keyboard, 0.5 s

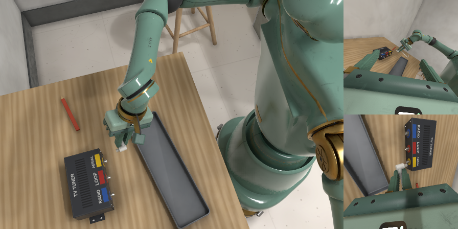R -136 804 299, -30 92 -26, -83 -38 -40, 9. L 108 627 -6, -69 11 71, 69 -18 70, 110. Camera 920, 0 90 43, 100 0 0

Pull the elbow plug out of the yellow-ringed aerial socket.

R> d52 r88 s21 i6 q13 j7 x9
